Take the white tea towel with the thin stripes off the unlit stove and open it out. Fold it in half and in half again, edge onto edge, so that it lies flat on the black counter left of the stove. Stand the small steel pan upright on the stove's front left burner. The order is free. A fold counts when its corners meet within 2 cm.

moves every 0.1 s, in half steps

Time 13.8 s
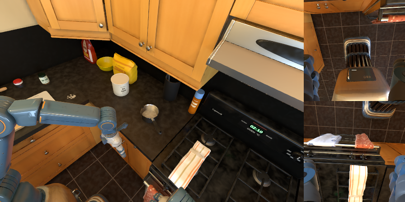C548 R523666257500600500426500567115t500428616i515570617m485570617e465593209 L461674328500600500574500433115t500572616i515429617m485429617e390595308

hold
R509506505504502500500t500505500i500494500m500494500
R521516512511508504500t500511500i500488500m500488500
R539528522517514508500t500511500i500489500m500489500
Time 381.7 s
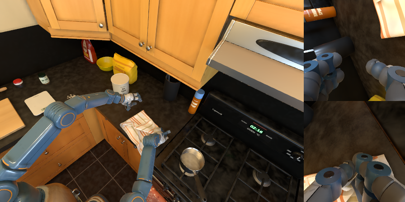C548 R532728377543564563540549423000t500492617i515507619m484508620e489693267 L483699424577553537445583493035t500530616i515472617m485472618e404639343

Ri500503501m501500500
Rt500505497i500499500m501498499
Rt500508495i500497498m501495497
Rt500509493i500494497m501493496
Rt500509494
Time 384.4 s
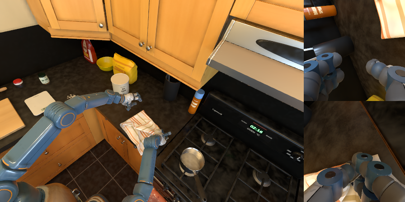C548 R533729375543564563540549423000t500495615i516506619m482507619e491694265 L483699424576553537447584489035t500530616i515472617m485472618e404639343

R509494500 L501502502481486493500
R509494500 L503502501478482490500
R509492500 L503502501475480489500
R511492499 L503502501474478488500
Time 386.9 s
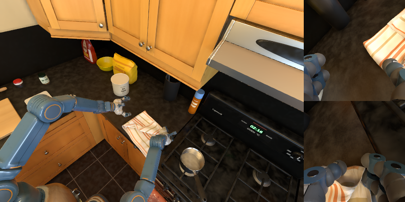C548 R541728375543564563540549423022t500476616i515520617m485521617e490690268 L466705413574548548525547415090t500557616i515444618m485445618e395626342

L444528460487482482500
Ri500502500m500501500 L447534461488484484500i500497499
L448540460488486484500
L450542459488486484500m500499500
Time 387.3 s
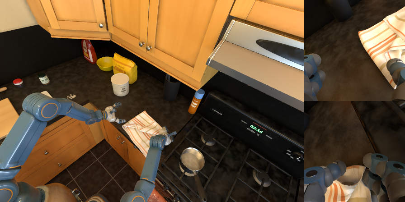C548 R541728375543564563540549423024t500476616i515522618m485522617e490690268 L454713404574543553541535415099t500562616i515440617m485440617e393624341

L450546459489488485500
R501496497 L452546458491488484500
R504494494 L453544460491488484500e497526517
R508492488e507508490 L462538465491490486500
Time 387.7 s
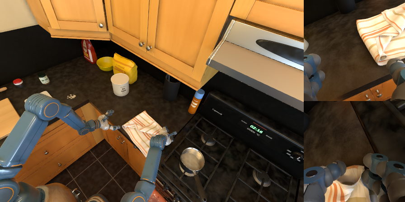C548 R542727374543564563540549423024t500476615i515523618m485522617e491690267 L444723395573538557552523418100t500562616i515440617m485439617e391628345

R510492484 L472528473493492490500
R510494484 L485514487
R511490482
R508482479 L499500498500500500500
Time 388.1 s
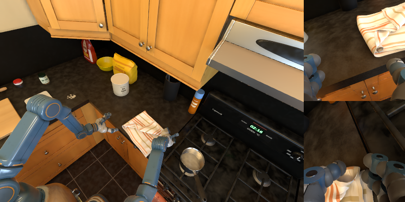C548 R544725371543564563540549423024t500476615i515523618m485522617e493691264 L441726393573537558555519419100t500562616i515440617m485439617e390631346

R503474477
R492462477
R483458477 L500498500
R484472485
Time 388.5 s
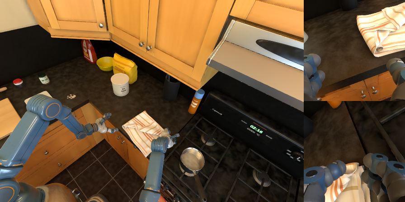C548 R542717365543564563540549423024t500476615i515523618m485522617e497691257 L441726392573537558555519419100t500562616i515440617m485439617e390631347

hold
R500500500
hold
R497496497 L504498498
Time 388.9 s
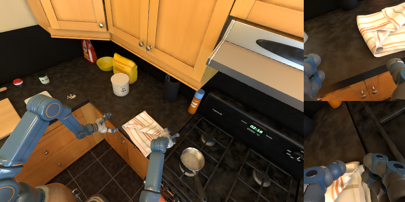C548 R542717365543564563540549423024t500476615i515523618m485522617e498690257 L441726392573537558555519419100t500562616i515440617m485439617e390631346

R484488485497494495500 L521496502
R471480471492490488500 L540496506
R462476460488488484500e518504459 L547496507
R458472456487486482500e519502456 L548496509
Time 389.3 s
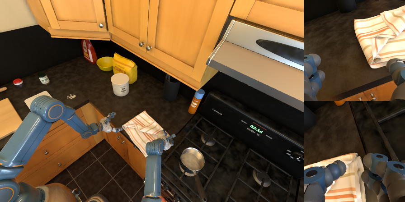C548 R535713358545564562550540423024t500476615i515523618m485522617e501691250 L450725394573537558555519419100t500562616i515440617m485439617e393631345

R455472455487484482500e519496456 L545500512
R456476452486484484500e519490456 L538506516
R455480450486484484500e517490457 L533510518
R454486448487484486500e516492458 L524510520
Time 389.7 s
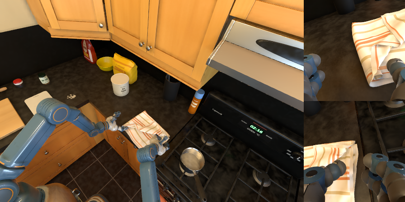C548 R525708348545564562563525427024t500476615i515523618m485522617e505690240 L458727398573537558555519419100t500562616i515440617m485439617e398635345

R454488448488486488500e514492458 L509508520
R455494446488486488500e512490459 L495504518
R455496446488486488500e510490460 L490502516
R457498445488488488500e508494461 L488502517
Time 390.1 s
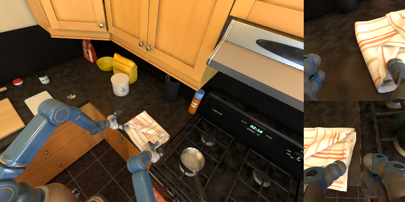C548 R515707336545565561572513432024t500476615i515523618m485522617e508688231 L458728402573537558555519419100t500562616i515440617m485439617e398637346

R457500445488488488500e508490461 L488502517
R458498447489488490500e507488464 L489500514
R463498453490488492500e505490469 L488500512
R472500462492492493500e503490479 L488500512
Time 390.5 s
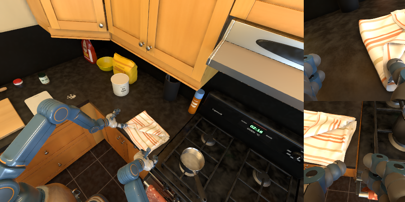C548 R507706325545566560579502438024t500476615i515523618m485522617e510686223 L455729405573537558555519419100t500562616i515440617m485439617e396638347

R484500479496496495500e501496488 L489500514
L489500514
L488500512
L490500511
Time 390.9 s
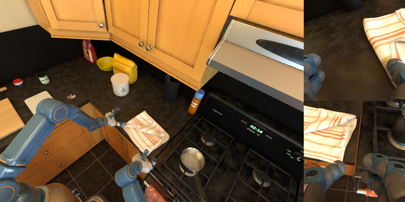C548 R506707323546567559579500439024t500476615i515523618m485522617e510686221 L453729408573537558555519419100t500562616i515440617m485439617e394639349

L493500508
hold
hold
hold
L503478501t500495500i500506500m500505500
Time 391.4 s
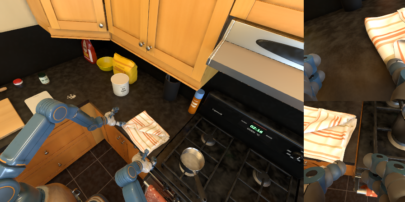C548 R506707323545567559579500439024t500476615i515523618m485522617e510686221 L452729409573537558555519419100t500562616i515440617m485439617e393639349

L507458501t500489500i500511500m500511500
L520456500497498499500t500489500i500512500m500512500
L534462498493498499500t500489500i500512500m500512500
L555472495491496500500t500489500i500512500m500512500
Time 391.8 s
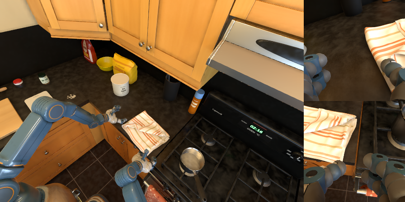C548 R506706323545567559579500439024t500476615i515523618m485522617e510686221 L457720409572538557556517419077t500551616i515451617m485451617e393633346

L567480493488494499500t500489500i500512500m500512500
L575486490488496497500t500489500i500512500m500512500e539500480
L575486490488496497500t500488500i500512500m500512500
L573486491487494500500t500490500m500509500
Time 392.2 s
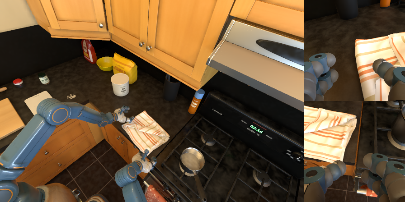C548 R506707323545567559579500439024t500476615i515523618m485522617e510686221 L472717407571542556559509420052t500538616i515464617m485464618e401633342

L573486491486494498500t500494498i500504499m500504499
L572490493488494497500t500497500i500502500m500502500
L568496495488492497500t500498500i500501500m500502500
L563504498485492496500t500492498i500506499m500507499
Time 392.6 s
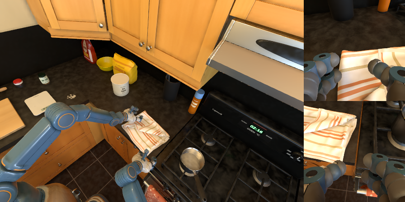C548 R506707323545567559579500439024t500476615i515523618m485522617e510686221 L489715406569547555563499422041t500532616i515469617m485468617e409636339

L558510502485490496500t500498500i500502500m500502500
R498500501 L555512505485490496500t500497499i500503499m500503499
L555514505482490495500t500492497i500507498m500507498
L555516505482488495500t500499500i500501500m500501500
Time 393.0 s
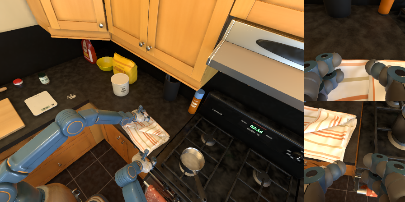C548 R506707323545567559579500439024t500476615i515523618m485522617e510686221 L502718407566552554568487428031t500527615i515473616m485473616e416646337

L553516504485488496500t500503501i500499501m500499501
L545516501488492497500t500505502
L533516500489494496500
L524516500
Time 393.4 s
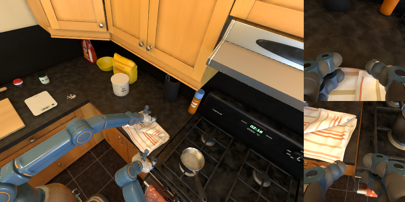C548 R506707323545567559579500439024t500476615i515523618m485522617e510686221 L512722408564556553573478435034t500529616i515472617m485473617e424658334

L518516496499498498500
L514518496
L511520495
L509522496
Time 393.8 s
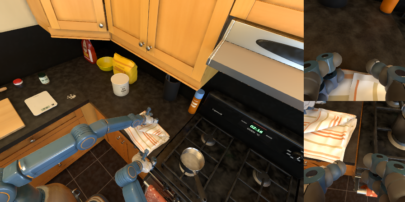C548 R506707323545567559579500439024t500476615i515523618m485522617e510686221 L515726407564556553573477436035t500529616i515472617m485472617e426666332

L508520494
L505512496
hold
hold
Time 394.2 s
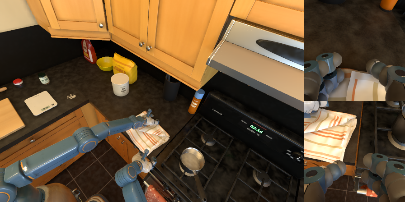C548 R506707323545567559579500439024t500476615i515523618m485522617e510686221 L517729406564555553573477436035t500529616i515472617m485472617e427671331

hold
L502500495
L506502489
L507502486
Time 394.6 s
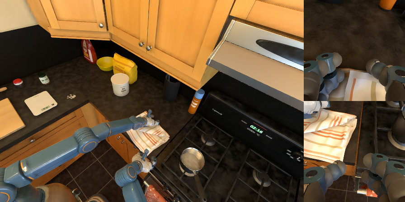C548 R506707323545567559579500439024t500476615i515523618m485522617e510686221 L517729405564555553573477436035t500529616i515472617m485472617e427670330

L507502486
L508500488
L509498487
L509498487
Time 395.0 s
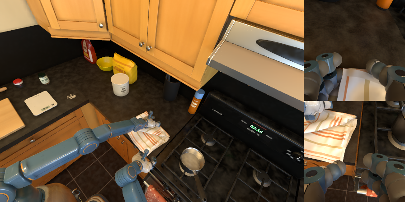C548 R506707323545567559579500439024t500476615i515523618m485522617e510686221 L519729402564555553573477436035t500529616i515472617m485472617e429670328

L508500488
hold
hold
hold
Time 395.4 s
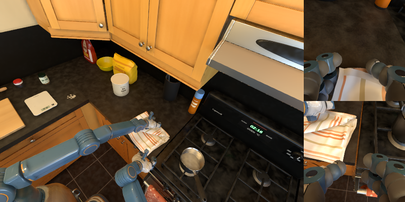C548 R506707323545567559579500439024t500476615i515523618m485522617e510686221 L520730401564555553573477436035t500529616i515472617m485472617e430670327

L498494496t500495500i500505500m500505500
L497488493
L494488492t500495500i500505500m500505500
L491490495t500495500i500505500m500506500
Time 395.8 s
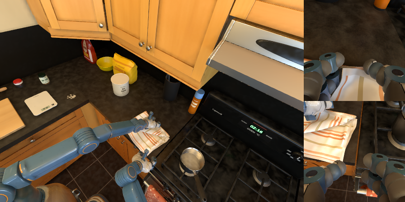C548 R506707323545567559579500439024t500476615i515523618m485522617e510686221 L519728400564555553573477436026t500525616i515476617m485476618e430665327

L492492497t500495500i500505500m500506500
L494492501t500495500i500505500m500506500
L495494503t500495500i500505500m500506500
L493496503t500495500i500505500m500506500
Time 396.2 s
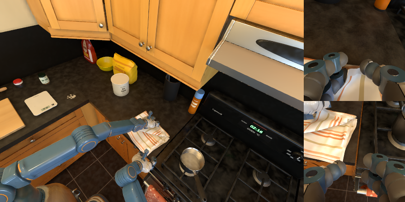C548 R506707323545567559579500439024t500476615i515523618m485522617e510686221 L518727400564555553573477436015t500519616i515482618m485483618e429662327

L493498503t500495500i500506500m500507501
L493500503t500495500i500506501m500508502
L493500503t500495499i500507502m500508500
L494498505t500494500i500508501m500508499
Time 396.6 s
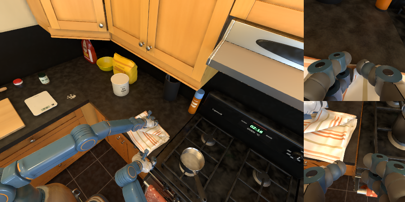C548 R506707323545567559579500439024t500476615i515523618m485522617e510686221 L516727401564555553573477436003t500514616i515487620m485489620e429661328

Lt500495500i500507499
Lt500495500i500507498
L498500501t500495500m500503499
Lt500494500
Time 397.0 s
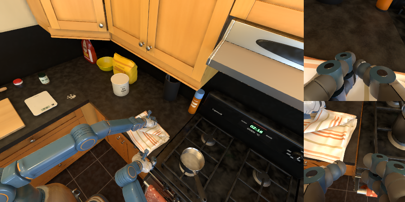C548 R506707323545567559579500439024t500476615i515523618m485522617e510686221 L516727401564555553573477436000t500509617i515493619m485493619e428661329

hold
hold
Lm500499501
Li500498501
Lt500494496i500501499m501502499
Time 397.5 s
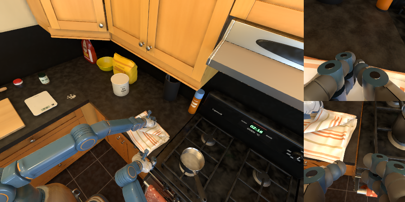C548 R506707323545567559579500439024t500476615i515523618m485522617e510686221 L516727402564555553573477436000t500506617i515492620m484491620e428661329

Lt500490494i500505498m501506497
R499498498 L499498498501500502500t500489492i500508496m501508496
R503496492500496500500 L498494496504506505500
R507494486500494500500 L497488493510512508500
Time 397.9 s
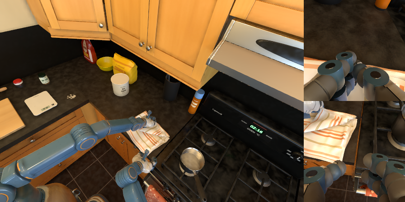C548 R506706322544567560580500441024t500476615i515523618m485522617e510686220 L516726401564556552572481433000t500503615i517494619m483493619e428660329

R509492481500492500500 L494482492518518511500
R511492477500490500500 L495480485522522514500t500492495i499506497m502507496
R513490476500490500500 L494480483523524516500
R513490476500490500500 L493480481522524514500i498506497m502508496
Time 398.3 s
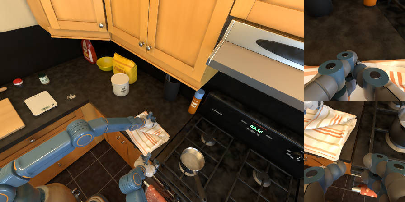C548 R509704318540567563584500446024t500476615i515523618m485522617e510684212 L515722398567555550560500420000t500502615i517495618m482495618e426653330

R509492481500490500500 L492484482524524513500i498507496
R506494484500492500500e496504473 L494486483524524513500
R507494486500494500500 L496488482524522513500i498508496m503507496
R508494488500494500500 L494488483526522512500
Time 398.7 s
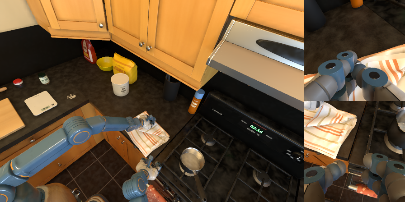C548 R511703314536567565587500452024t500476615i515523618m485522617e510683206 L513719394570552548544521413000t500502615i517495618m481495618e425647329

R507494486500494500500 L493488481526524512500e504476485
R509494485500496500500 L493488479524524513500e508478483
R507494486500494500500 L494488477524522513500e502476486
R508496488500494500500 L493490479526522512500e500478487
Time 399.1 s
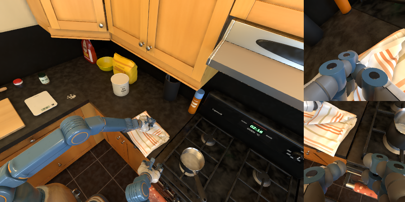C548 R513702311533567567590500455024t500476615i515523618m485522617e509682201 L512717389573550545525541413000t500502615i518497617m481495618e425642326

R508496488500494500500 L494492478526522512500e504482485
R508496488500494500500 L494492478526522512500
R508496488500494500500 L494490478527522512500
R508496488500494500500 L493492479527522512500
